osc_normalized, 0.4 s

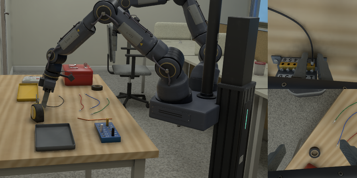R 445 24 1053, 0 0 -100, 0 100 0, 110. L 541 459 825, 17 18 -97, -73 68 0, 18. Camera -678 1530 1309, 55 -80 -24, -82 -58 5

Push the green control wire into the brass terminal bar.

[0.000, 0.000, 0.000, 0.000, 0.000, 0.000, -1.00, -0.197, -0.116, 0.169, -0.049, 0.054, 0.101, 0.49]
